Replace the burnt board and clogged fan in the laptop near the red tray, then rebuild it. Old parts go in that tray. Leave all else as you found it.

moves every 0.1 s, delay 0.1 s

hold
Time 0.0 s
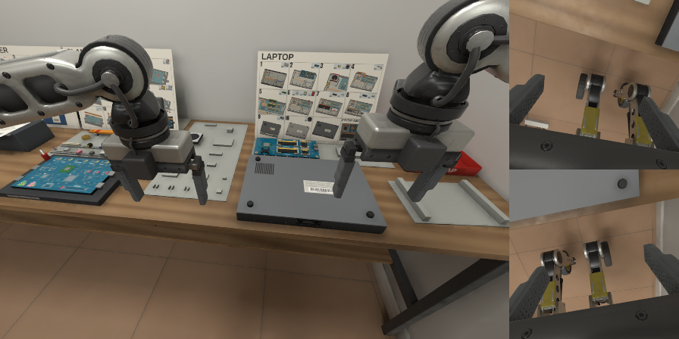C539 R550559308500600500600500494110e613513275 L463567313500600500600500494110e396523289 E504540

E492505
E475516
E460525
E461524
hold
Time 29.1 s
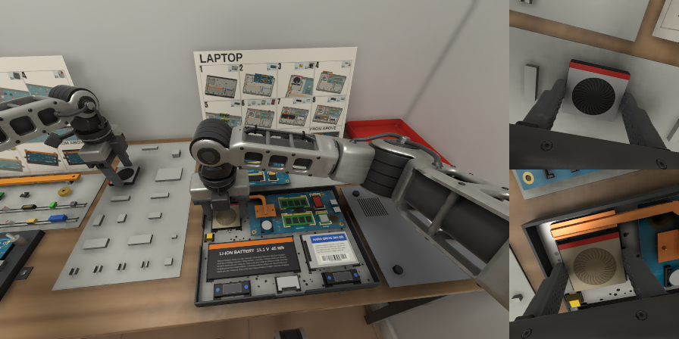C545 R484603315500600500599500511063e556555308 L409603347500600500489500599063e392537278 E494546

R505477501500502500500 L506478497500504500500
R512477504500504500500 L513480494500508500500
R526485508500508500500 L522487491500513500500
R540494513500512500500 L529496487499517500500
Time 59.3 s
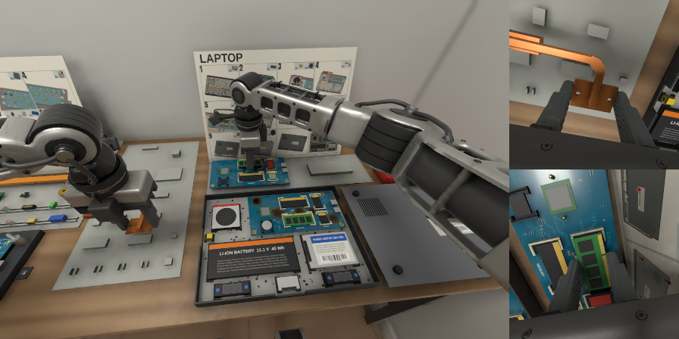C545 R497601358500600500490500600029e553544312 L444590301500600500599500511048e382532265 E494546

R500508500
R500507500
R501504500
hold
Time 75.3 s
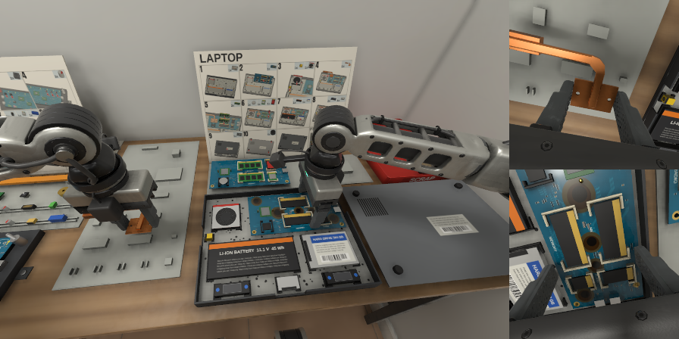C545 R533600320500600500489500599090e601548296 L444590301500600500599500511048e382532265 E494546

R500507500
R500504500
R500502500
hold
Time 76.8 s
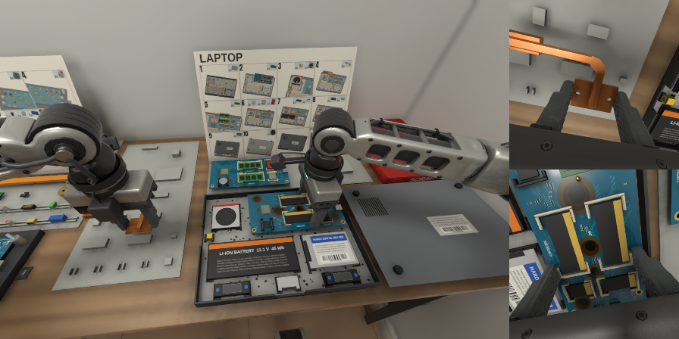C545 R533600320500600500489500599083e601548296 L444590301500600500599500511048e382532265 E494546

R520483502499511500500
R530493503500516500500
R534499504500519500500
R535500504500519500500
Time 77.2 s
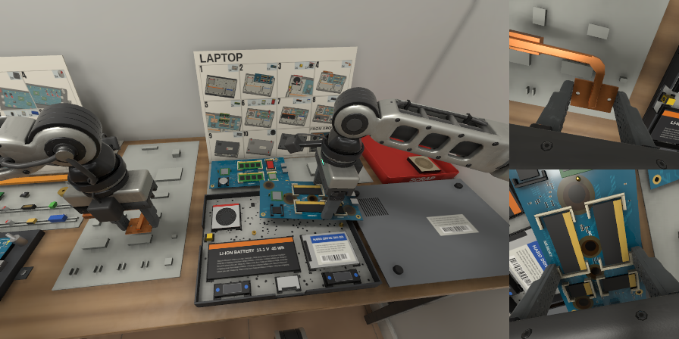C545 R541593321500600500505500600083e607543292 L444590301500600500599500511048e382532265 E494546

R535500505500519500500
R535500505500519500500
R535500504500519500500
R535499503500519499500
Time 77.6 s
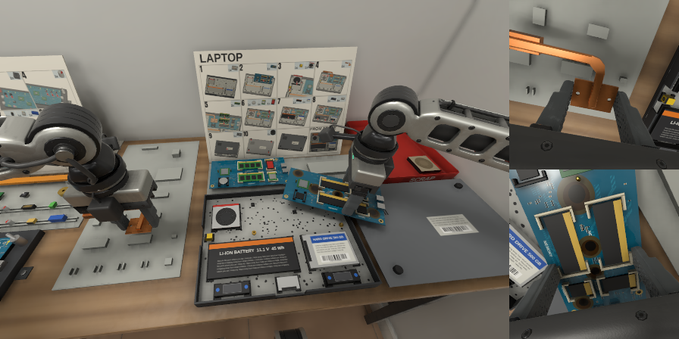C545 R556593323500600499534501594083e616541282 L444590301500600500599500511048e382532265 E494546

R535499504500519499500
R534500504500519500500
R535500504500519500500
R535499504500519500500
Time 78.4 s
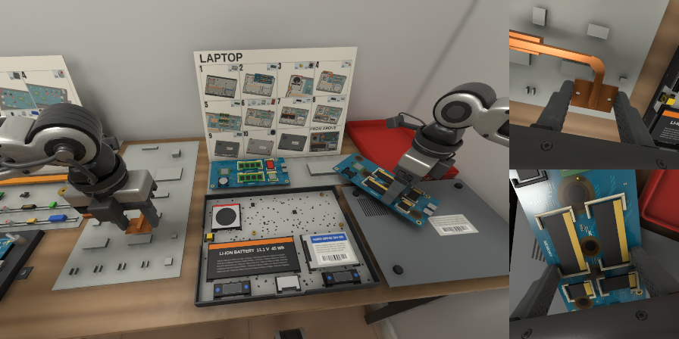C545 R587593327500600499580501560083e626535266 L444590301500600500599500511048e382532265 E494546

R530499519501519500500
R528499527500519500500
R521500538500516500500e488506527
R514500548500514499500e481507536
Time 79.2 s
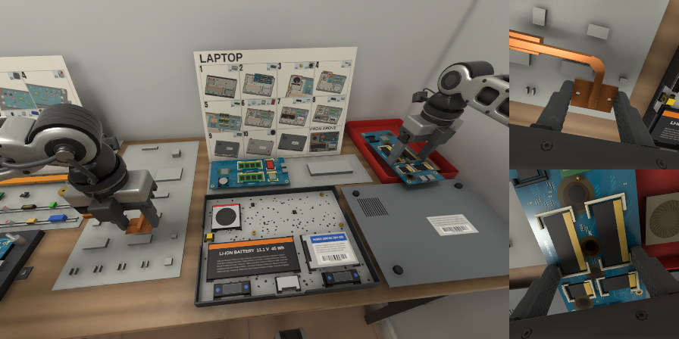C545 R604593356499600499598501517083e614539285 L444590301500600500599500511048e382532265 E494546

R500499526
R499499514501501499500
R499499507
R500499504
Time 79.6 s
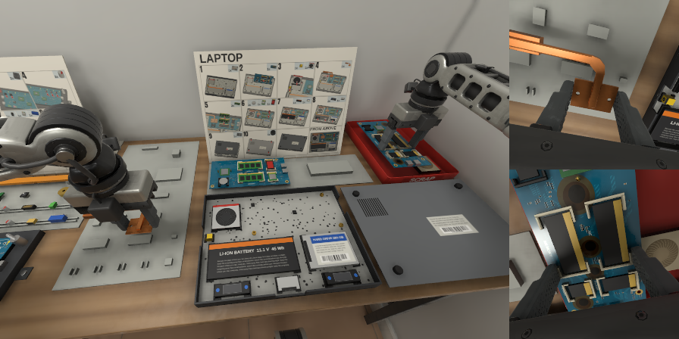C545 R605593368500600499599500511083e604539296 L444590301500600500599500511048e382532265 E494546

R500499502500500500500
hold
hold
R499508500
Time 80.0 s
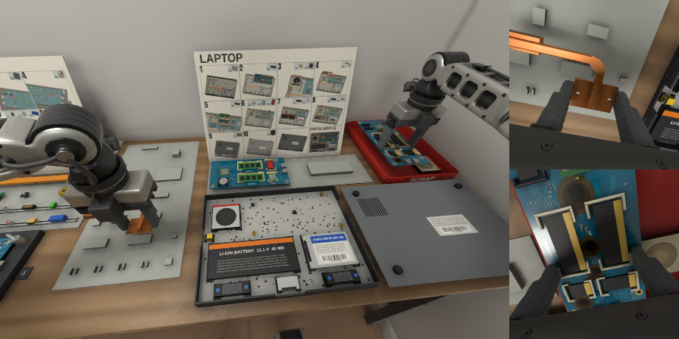C545 R605593369500600499599500511083e602538297 L444590301500600500599500511048e382532265 E494546

R499518500
R500525500
R500525500
R500519500
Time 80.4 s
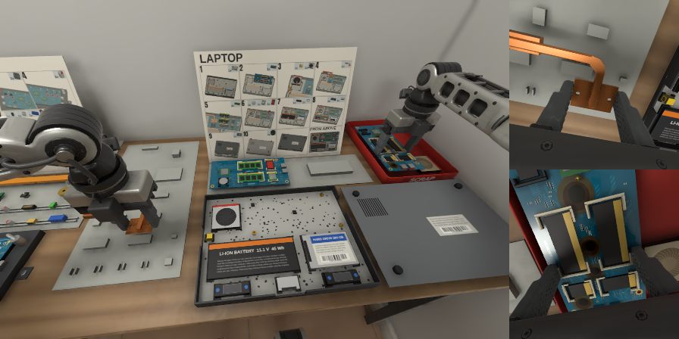C545 R604600369500600499599500511083e601541297 L444590301500600500599500511048e382532265 E494546

R500510500
R500504500
hold
R500500500
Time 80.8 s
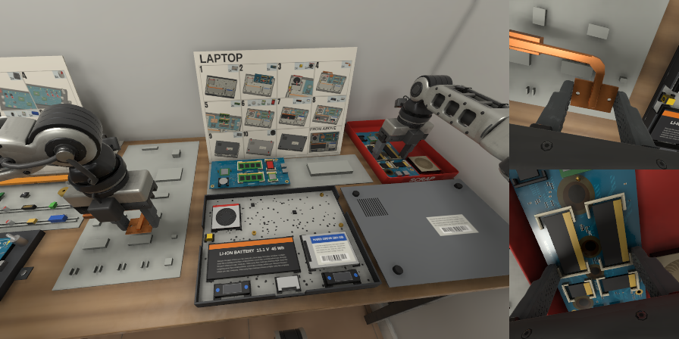C545 R604605369500600499599500511083e600544298 L444590301500600500599500511048e382532265 E494546

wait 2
R500500500500501501510
R500500500500501501507
R500500500500500500500
hold
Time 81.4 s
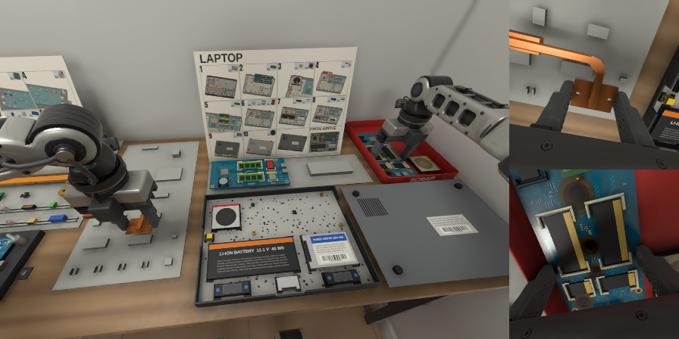C545 R604606369499600499599501510090e600544298 L444590301500600500599500511048e382532265 E494546

R500495500
R500487500
R500479500
R500473500
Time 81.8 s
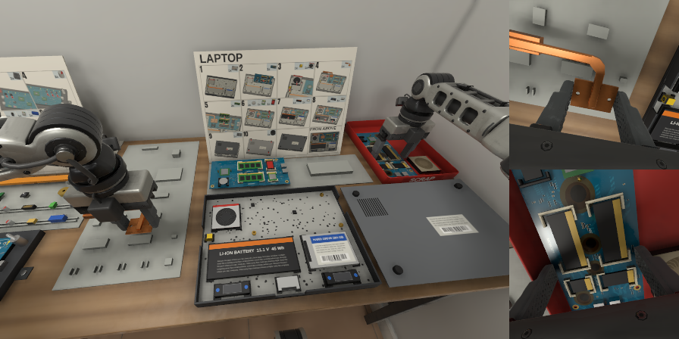C545 R604603369500600499599500510090e601543298 L444590301500600500599500511048e382532265 E494546

R500476500
R500486500
R500495500500500500500
hold
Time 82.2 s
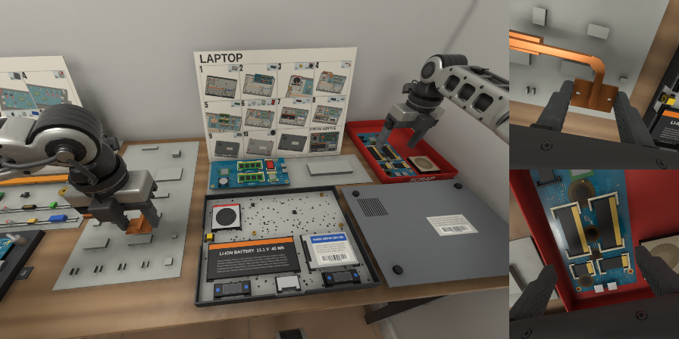C545 R604594369500600499599500510090e602539297 L444590301500600500599500511048e382532265 E494546

hold
R492500498500496500500
R481500497500492500500e505498495
R470500495500487500500e505499495
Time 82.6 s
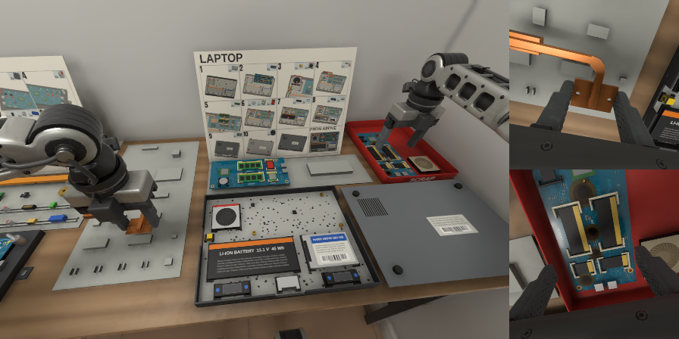C545 R603594369500600499599500513090e603539297 L444590301500600500599500511048e382532265 E494546

R463500494500483500500
R458500493500481500500
R457500493500481500500
R457500493500481501500
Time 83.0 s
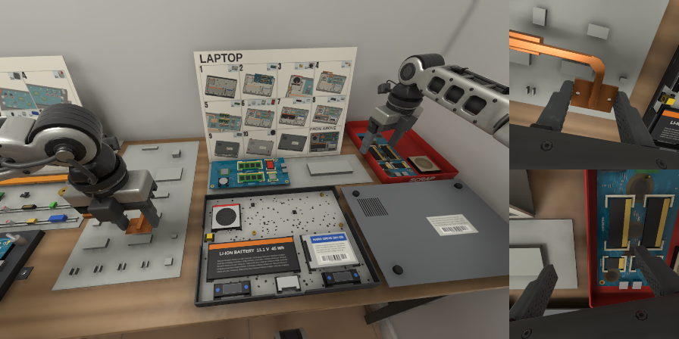C545 R588594366500600500594500535090e604540296 L444590301500600500599500511048e382532265 E494546

R457500493500481501500
R458500493500481500500
R457501493499481500500
R457501493499481500500
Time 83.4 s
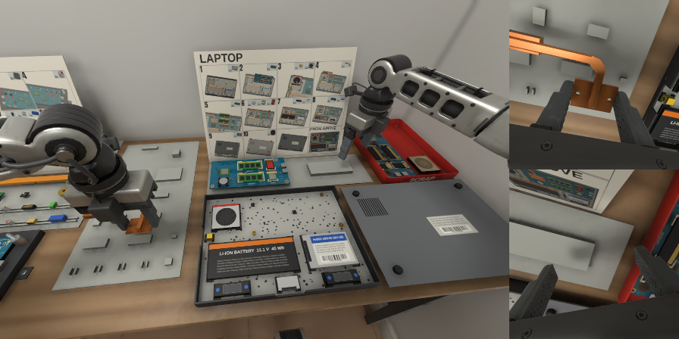C545 R569593363500600500580500560090e601541298 L444590301500600500599500511048e382532265 E494546

R457500493500481500500e485501510
R458500493500481501500e485499510
R458500494500481501500
R457500494500481500500
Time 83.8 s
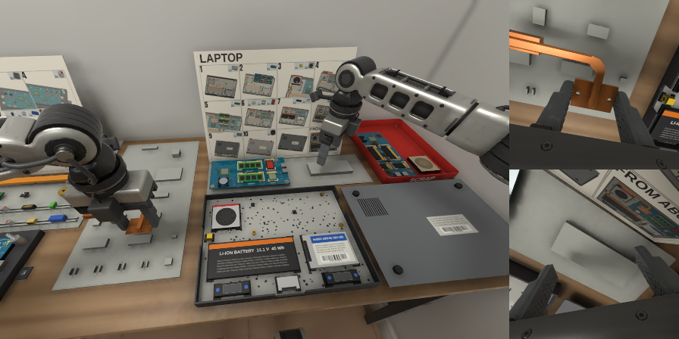C545 R551594360500600500559500581090e594542302 L444590301500600500599500511048e382532265 E494546

R457500493500481500500
R458500493500481500500
R458500493500481500500
R458500493500481500500
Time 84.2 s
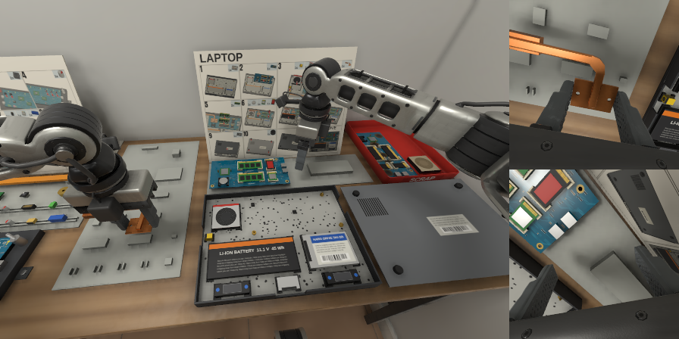C545 R532594357500600500534500594090e584543307 L444590301500600500599500511048e382532265 E494546

R458500493500481501500
R458500494500481501500
R460501494500482500500e471495507
R469506495500487500500e477498504
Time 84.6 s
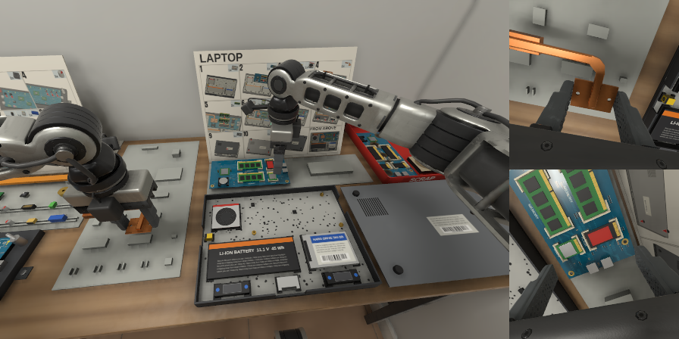C545 R514594354500600500505500600090e572543311 L444590301500600500599500511048e382532265 E494546

R480511497501492500500
R491513498500496501500
R497510500
R500506500500500500500
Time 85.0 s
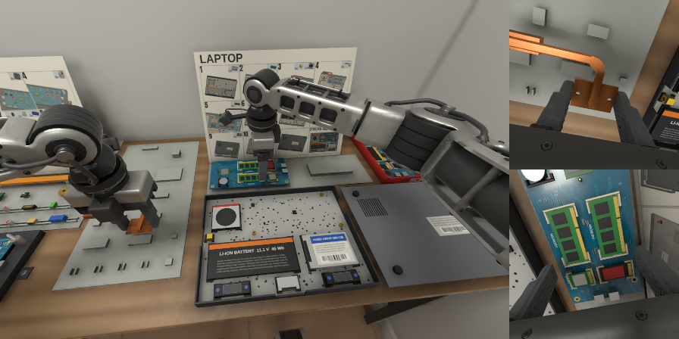C545 R505598352500600500491500600090e564544312 L444590301500600500599500511048e382532265 E494546

R500503500
R500501500
hold
hold
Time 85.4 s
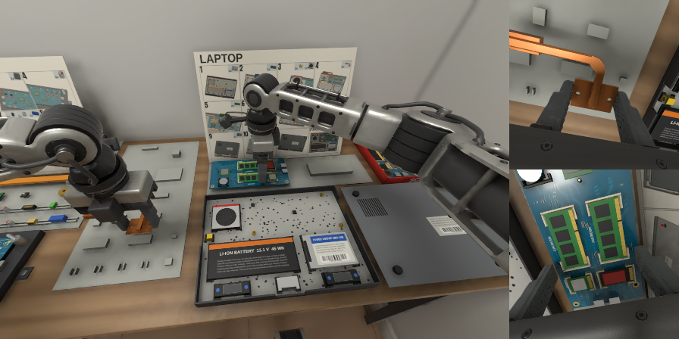C545 R504599352500600500491500600090e564545311 L444590301500600500599500511048e382532265 E494546

R500504500
R500508500
R500509500
R501507500
R500504500
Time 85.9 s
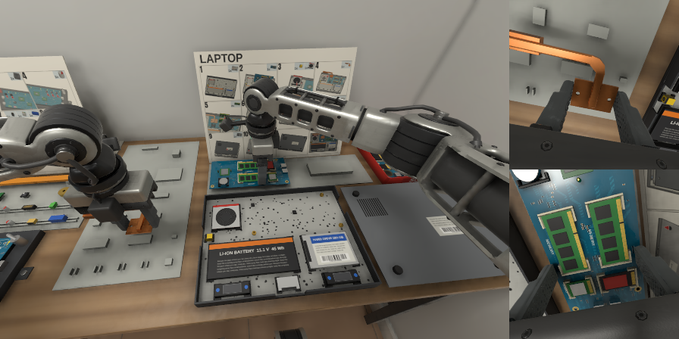C545 R504602352500600500491500600090e564546311 L444590301500600500599500511048e382532265 E494546

R500502500
hold
R500500500500500500485
hold
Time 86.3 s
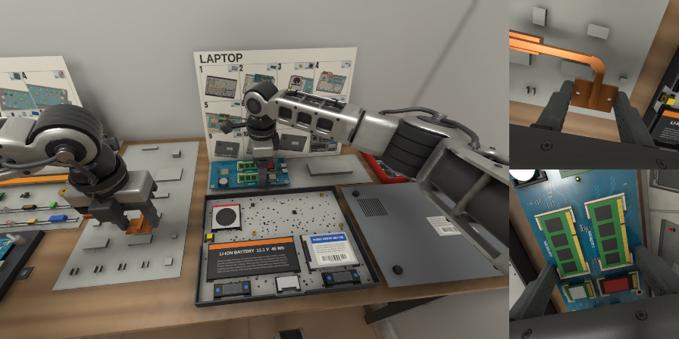C545 R504603352500600500491500600090e564547311 L444590301500600500599500511048e382532265 E494546

R500500500
hold
R500500500500500500492
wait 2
R500491500
R502483498
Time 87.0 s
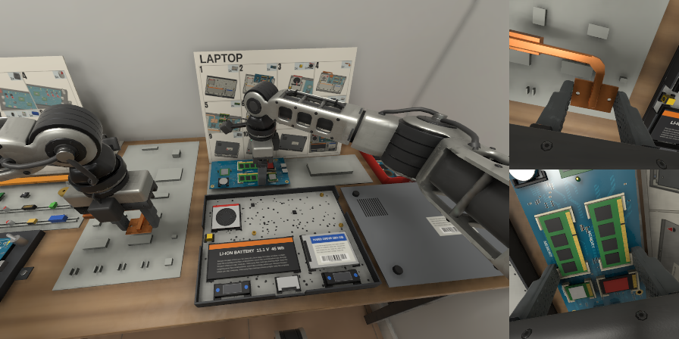C545 R505603352500600500491500600083e564547311 L444590301500600500599500511048e382532265 E494546

R508482491
R515486483
R524492472500499500500
R532497463
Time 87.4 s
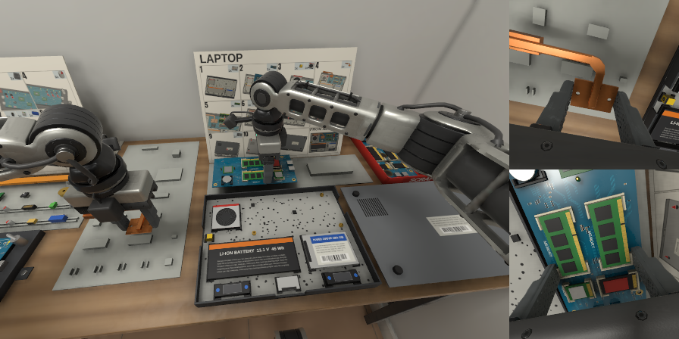C545 R509596347500600500491500600083e570545311 L444590301500600500599500511048e382532265 E494546

R536500458e548502483
R536500457e546501480
R534500459e541500479
R531501464e537499478
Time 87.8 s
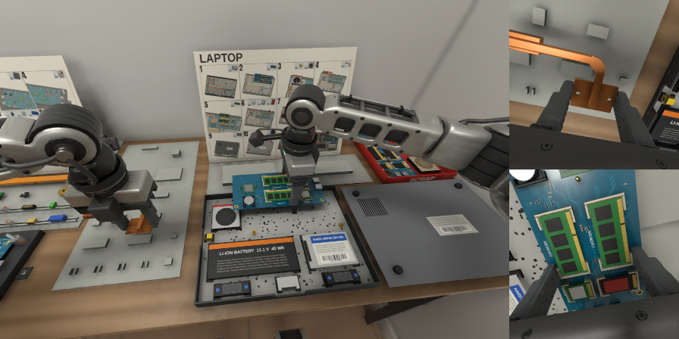C545 R524596329500600501490499600083e589546304 L444590301500600500599500511048e382532265 E494546

R522506474
R512509485
R505509494
R502506498
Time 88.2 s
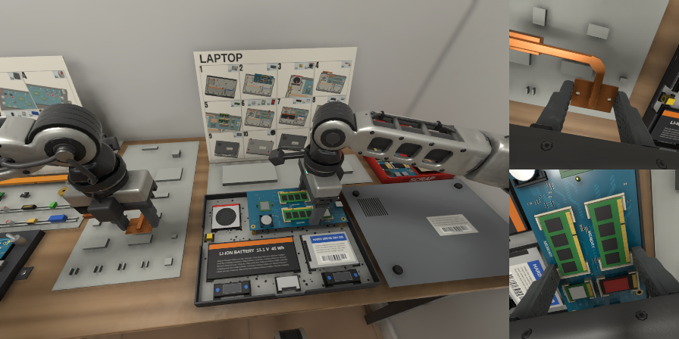C545 R533599320500600500490500600083e601546297 L444590301500600500599500511048e382532265 E494546

R501504500
hold
hold
hold
R500504500500499501500
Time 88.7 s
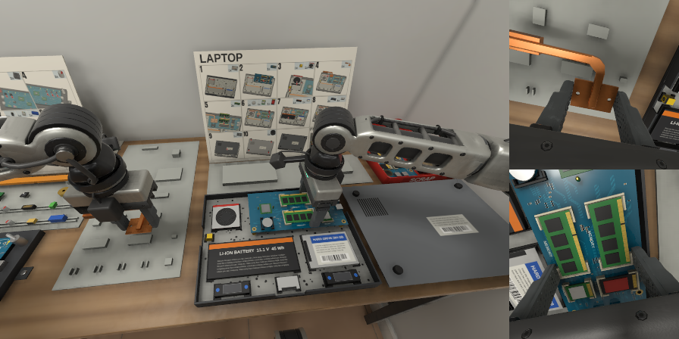C545 R533600320500600500490500600083e601547296 L444590301500600500599500511048e382532265 E494546

R499508500
R500509500
R500506500
R500503500
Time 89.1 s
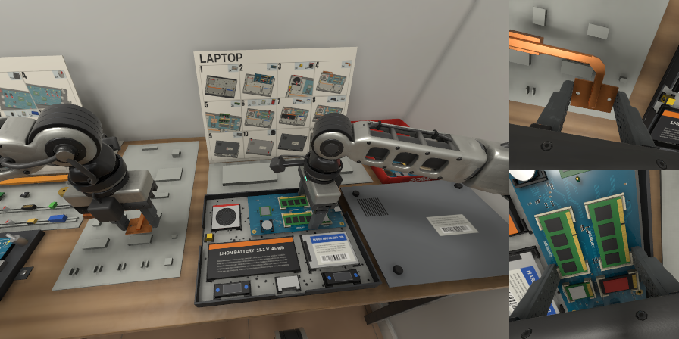C545 R533603320500600500489500599083e601548296 L444590301500600500599500511048e382532265 E494546

hold
hold
R500501500500500500510
R500501500500500500507
hold
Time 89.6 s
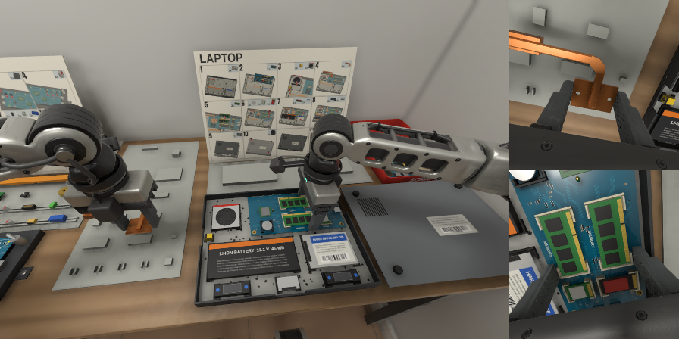C545 R533604320500600500489500599093e601548296 L444590301500600500599500511048e382532265 E494546

hold
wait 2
R500492499
R501483500
R505476502502500500500
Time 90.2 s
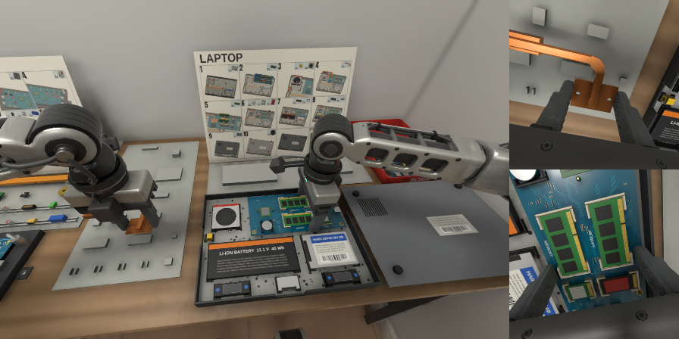C545 R533603319500600500489500599090e601548296 L444590301500600500599500511048e382532265 E494546

R512475505505500500460 L501500500
R525481508510500501460 L509500502
R538489513514500502460 L518501505
R547494515517500502460 L532501509
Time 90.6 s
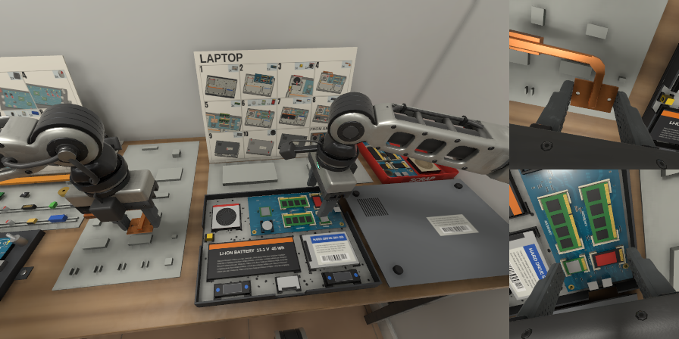C545 R539593322499600508489492599058e607543292 L446590302500600500599500511048e383532266 E494546

R549494516519500502464 L544502512e532501539
R549492517519500502500 L551503513e540500542
R549492517519500501500 L553503514501501500500
R549492516519500501500 L554503515
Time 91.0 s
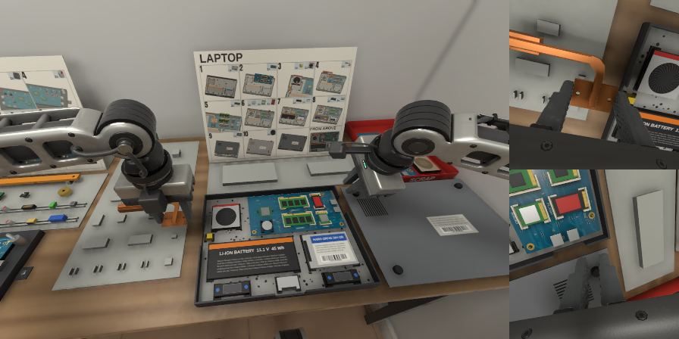C545 R559590329496594534490466593013e623537272 L463591306500600499599501511048e396532282 E494546

R548492515519500502500 L555503515
R543492513518501502500 L555503514
R536493510518501502500 L554503514
R528494505519500502500 L551503514
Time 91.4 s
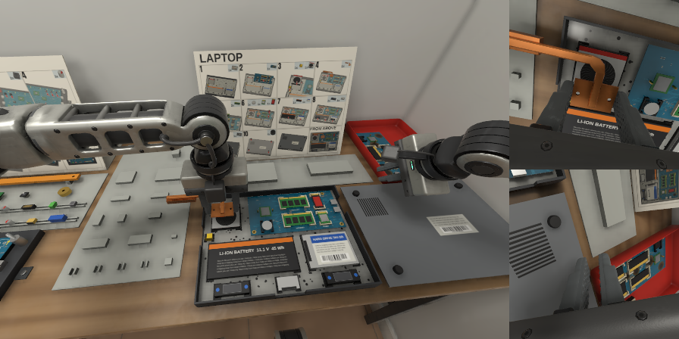C545 R579586335494581559492441580013e630528251 L486592313499600500599501510048e417534296 E494546

R523494502519500502500 L545504513
R519494499519500502500e500494473 L532510509
R516494498519500502500 L518516505
R513494497519500501500 L507516503
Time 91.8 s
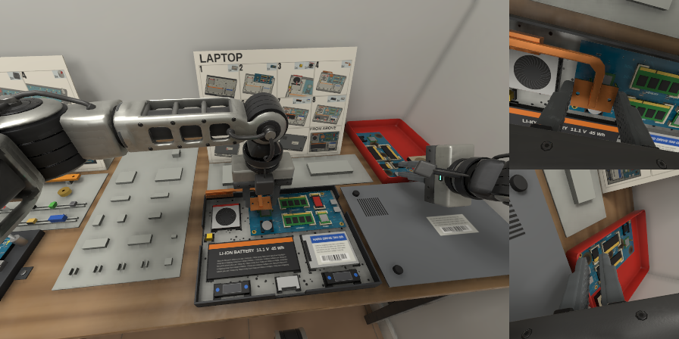C545 R590584337492561579494421561013e631522238 L505595318499600500599501510048e436536301 E494546

R511495496518500501500 L502511501
R511494495518500502500 L499506501
R510495494518500502500e495527473 L499503500e500501500
R509495493518500501500e493531473
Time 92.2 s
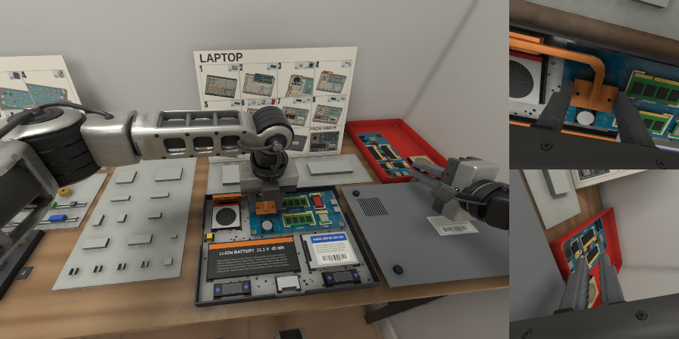C545 R596582335491538592497407537013e631527228 L507600319500600500599500510048e438539301 E494546

R508495493518500501500e492529477
R507496493517499502500e494519487
R505497493515499502500e498508497 L500500500
R503498495511499501500e502498504
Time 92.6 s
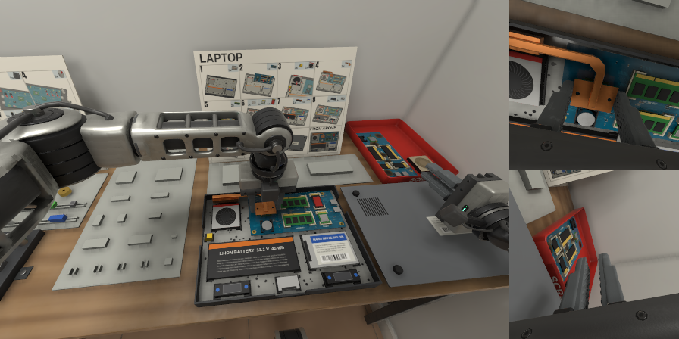C545 R599580332490512599499401512013e628538219 L507600319500600500599500510048e438539301 E494546

R501498497507500500500e503495506
R500498498504500500500
R501499499e502495505
hold
